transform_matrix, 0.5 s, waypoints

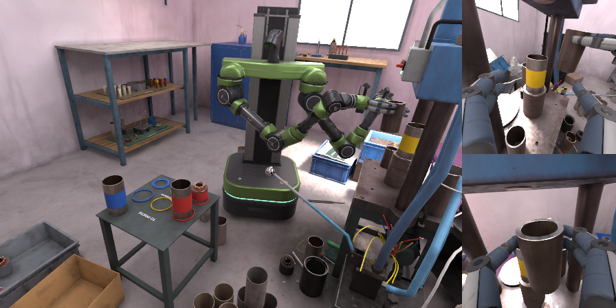R 433 479 834, 45 89 2, 89 -45 4, 62, tips 0 -37 145, 12 42 146, -12 42 146. L 265 570 765, 99 10 -7, 10 -99 0, 110, tips 0 64 145, 12 -63 147, -12 -63 147. Base. Camera 1541 -83 1119, -89 -7 -45, -10 99 4
right matrix: -0.040 0.894 0.447 0.433 -0.001 -0.447 0.895 0.479 0.999 0.035 0.018 0.834; gripper: 0.062; thumb: 0.000 -0.037 0.145; index: 0.012 0.042 0.146; middle: -0.012 0.042 0.146
left matrix: 0.072 0.101 0.992 0.265 0.012 -0.995 0.100 0.570 0.997 0.005 -0.072 0.765; gripper: 0.110; thumb: 0.000 0.064 0.145; index: 0.012 -0.063 0.147; middle: -0.012 -0.063 0.147
base: 0.000 0.000 0.000

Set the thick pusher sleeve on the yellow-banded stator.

right matrix: -0.023 0.909 0.416 0.432 -0.048 -0.416 0.908 0.574 0.999 0.001 0.053 0.878; gripper: 0.047; thumb: 0.000 -0.002 0.133; index: 0.012 0.011 0.139; middle: -0.012 0.011 0.139
left matrix: 0.073 0.101 0.992 0.265 0.013 -0.995 0.100 0.570 0.997 0.005 -0.074 0.765
